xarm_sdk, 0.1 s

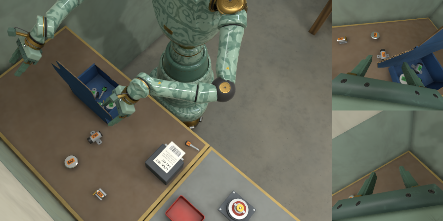R 778 -190 285, 80 -14 -58, -24 -97 -8, 62. L 624 161 182, 66 -30 -69, -41 -91 0, 80. Base. Camera 799 675 1324, -28 -29 -91, -73 68 0
right.set_servo_cartesian([778.4, -189.6, 285.3, -171.8, -53.9, -20.4])
right.set_gripper_position(479)
left.set_servo_cartesian([624.2, 161.3, 181.9, 179.7, -46.0, -23.9])
left.set_gripper_position(621)
base.move(0.0, 0.0, 0.0)

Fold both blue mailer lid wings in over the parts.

right.set_servo_cartesian([741.0, -177.3, 281.8, -175.0, -39.7, -16.0])
right.set_gripper_position(602)
left.set_servo_cartesian([624.8, 159.9, 179.2, 179.9, -46.1, -24.0])
base.move(0.2, 0.1, 0.0)
